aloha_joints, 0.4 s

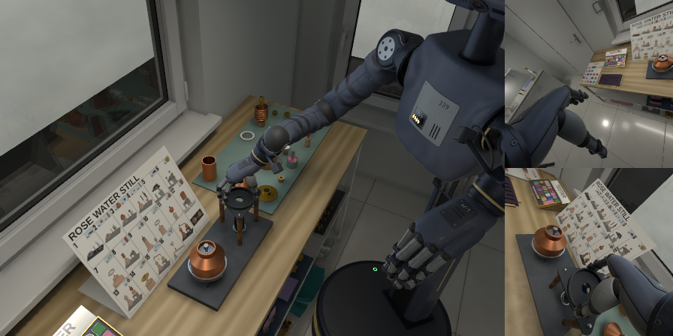R joints 19 29 -30 108 11 -78 46, 540 -200 170, 3 6 -100, 99 -17 2, 84, tips 15 -1 126, 23 97 127, 6 99 126, -10 43 56, -22 42 51. L joints 50 78 -10 128 83 -99 40, 411 351 521, 0 0 -100, -100 0 0, 96, tips 15 12 123, 21 -106 124, 4 -106 125, -13 -107 122, -28 -104 102. Torso joints 799. Base. Camera 810 645 1077, -26 -70 -66, -94 33 2
[0.871, 1.365, -0.180, 2.236, 1.444, -1.735, 0.701, 1.00, 0.015, 0.012, 0.123, 0.021, -0.106, 0.124, 0.004, -0.106, 0.125, -0.013, -0.107, 0.122, -0.028, -0.104, 0.102, 0.324, 0.511, -0.530, 1.881, 0.190, -1.358, 0.809, 0.88, 0.015, -0.001, 0.126, 0.023, 0.097, 0.127, 0.006, 0.099, 0.126, -0.010, 0.043, 0.056, -0.022, 0.042, 0.051, 0.799, 0.000, 0.000, 0.000]

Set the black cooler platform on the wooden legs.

[0.873, 1.363, -0.181, 2.235, 1.443, -1.737, 0.701, 1.00, 0.015, 0.012, 0.123, 0.021, -0.106, 0.124, 0.004, -0.106, 0.125, -0.013, -0.107, 0.122, -0.028, -0.104, 0.102, 0.316, 0.508, -0.532, 1.865, 0.183, -1.337, 0.810, 0.72, 0.015, 0.022, 0.127, 0.023, 0.088, 0.129, 0.006, 0.084, 0.125, -0.011, 0.042, 0.056, -0.022, 0.042, 0.051, 0.799, 0.000, 0.000, 0.000]
